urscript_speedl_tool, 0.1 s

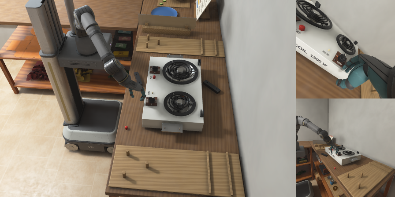R -59 1020 930, 0 100 0, 96 0 -28, 32, tips 12 17 105, 17 61 105, 3 62 105. Base. Camera 1140, 0 74 67, 100 0 0

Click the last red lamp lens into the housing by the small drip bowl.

speedl(in_tool([-0.237, -0.041, 0.077, -0.01, 0.02, 0.33]), a=5)
rq_move(154)
set_thumb([0.000, 0.000, 0.000])
set_index([0.000, 0.000, 0.000])
set_middle([0.000, 0.000, 0.000])
set_base([0.000, 0.000, 0.00])
